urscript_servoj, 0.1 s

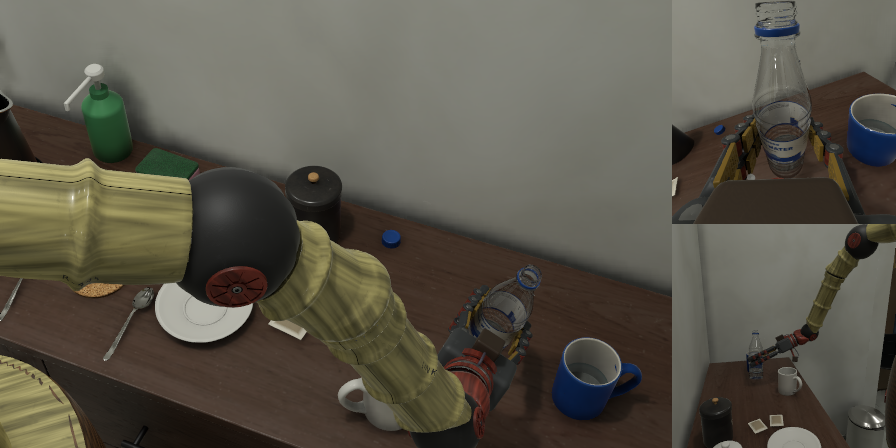R joints 13 28 69 57 -69 -53 41, 743 48 113, 67 61 -42, 57 -79 -23, 60. Torso joints 349. Camera 240 -531 1118, 27 61 -74, 92 -40 1
servoj([0.2294, 0.4870, 1.2097, 1.0035, -1.1978, -0.9326, 0.7081])
rq_move(139)
set_torso([0.349])

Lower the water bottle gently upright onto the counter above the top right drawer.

servoj([0.2027, 0.4492, 1.2735, 0.9919, -1.0874, -0.8925, 0.5382])
rq_move(152)
